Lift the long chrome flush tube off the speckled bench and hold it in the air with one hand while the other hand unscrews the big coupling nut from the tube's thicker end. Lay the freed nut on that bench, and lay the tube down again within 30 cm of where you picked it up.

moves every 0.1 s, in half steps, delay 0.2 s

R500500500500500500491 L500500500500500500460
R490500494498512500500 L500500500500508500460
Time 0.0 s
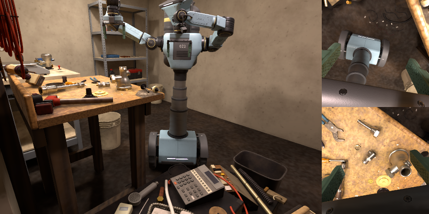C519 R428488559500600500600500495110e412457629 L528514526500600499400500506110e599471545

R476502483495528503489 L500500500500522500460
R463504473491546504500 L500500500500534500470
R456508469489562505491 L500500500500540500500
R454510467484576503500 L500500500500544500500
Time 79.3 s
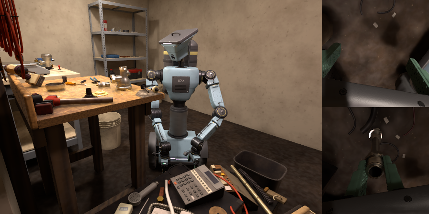C519 R509730538498600501506499600027e491633596 L562717537490599509480489597109e616621571

R500502500500526500500
R500502500500542500500
R498502500500556500500
R498502500500568500500
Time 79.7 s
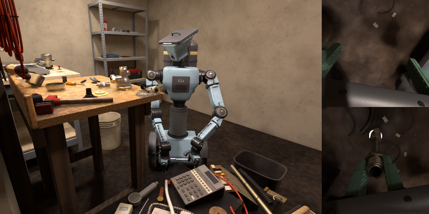C519 R509730537498600501515499599027e492633595 L563717537490599509480489597109e616621571

R500502500500576500500
R500502500500578500500
R498502500500578500500
R498502500500578500500
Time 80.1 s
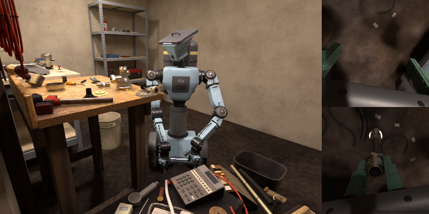C519 R509730537498600502560499580027e494632595 L562717537490599509480489597109e616621571

R498502500500580500500
R498502500500580500500
R498502500500578500500
R498502500500578500500
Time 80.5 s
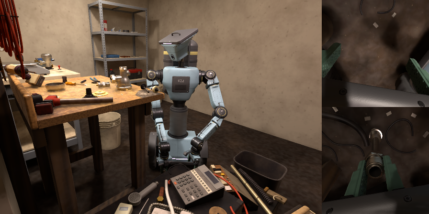C519 R509730537499600503595500533027e496632596 L562717537490599509480489597109e616621571

R498502500500580500500
R498502502500580500500
R497502503500578500500
R498502502500578500500
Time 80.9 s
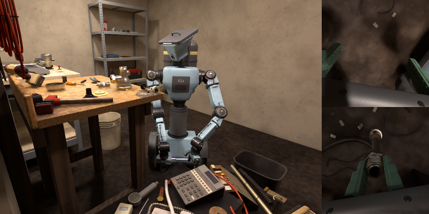C519 R509730537500600503597500474027e499632596 L562717537490599509480489597109e616621571

R498502500500578500500
R498502502500578500500
R497502503500578498500
R498502502500578500500e497504507
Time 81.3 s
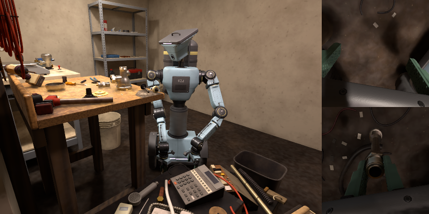C519 R508730538502600502560500420027e502632598 L562717537490599509480489597109e616621571

R498502502500578500500
R498502502500580500500e495504507
R500502502500578498500
R500502502500566498500e495504505
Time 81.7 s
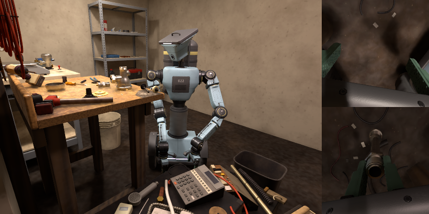C519 R508730538502600500505500400027e503632599 L562717537490599509480489597109e616621571

R502502502500550500500
R500502502500528500500
hold
hold
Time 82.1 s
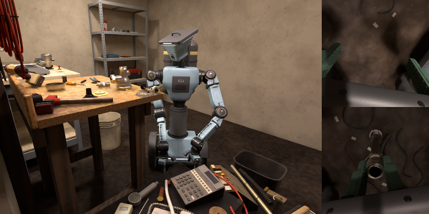C519 R508730538502600499462500407027e503633600 L563717537490599509480489597109e616621571

hold
R498500500
R498496500e493504504
R500490500e489506506
R499484496e494504510
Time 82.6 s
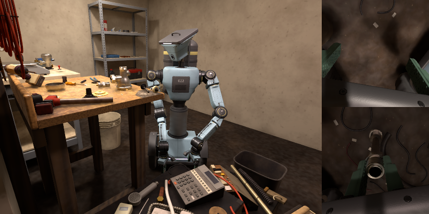C519 R508730539502600499460500408027e502633601 L563717537490599509480489597109e616621571

R502482498e501504512
R500480500
R500480498
R500482498e496504509
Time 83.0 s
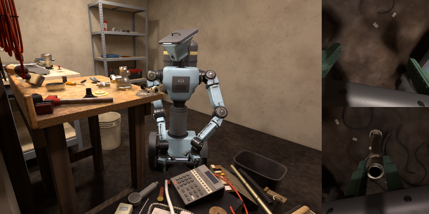C519 R508727539502600500461500408027e502634603 L563717537490599509480489597109e616621571

R500486500e490504508
R500490500e489504506
Re495502503
hold
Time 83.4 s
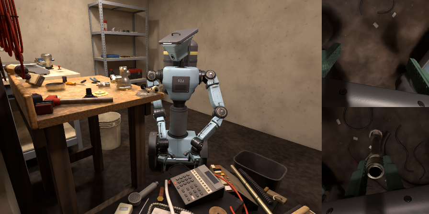C519 R508724538502600499461500408027e501635605 L563717537490599509480489597109e616621571

hold
R500496498 L500498500
R500492498 L500492500
R500484498e500486500 L500484500e500484498
R500476502e500474500 L500478500e496474499
